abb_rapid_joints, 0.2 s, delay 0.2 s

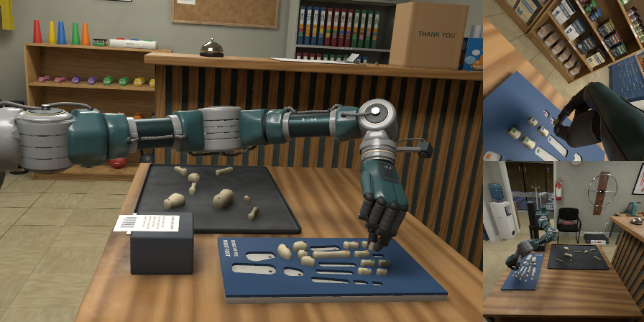R joints 91 65 78 55 -122 -88 54, -64 -746 83, -1 21 -98, -100 0 1, 0, tips 15 37 124, 16 58 125, 6 44 67, -10 41 59, -22 41 53. Torso joints 504. Base. Camera -770 -388 413, 96 -15 -26, -14 -99 6
MoveAbsJ [91.2,65.4,78.1,55.1,-121.7,-87.6,53.8], vmax, fine, tool0;
g_MoveTo 0.0;
Set_thumb [14.9,37.3,124.4];
Set_index [16.0,58.0,125.1];
Set_middle [6.2,44.0,67.0];
Set_ring [-9.9,41.2,58.9];
Set_little [-21.6,40.6,53.2];
Set_torso [503.7];
Set_base [0.0,0.0,0.0];

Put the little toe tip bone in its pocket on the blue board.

MoveAbsJ [89.2,73.5,83.4,44.6,-123.6,-92.2,65.6], vmax, fine, tool0;
g_MoveTo 0.4;
Set_thumb [15.7,43.8,122.6];
Set_index [16.8,52.4,123.3];
Set_middle [6.2,43.9,66.8];
Set_ring [-10.1,40.9,59.5];
Set_little [-21.1,40.1,53.7];
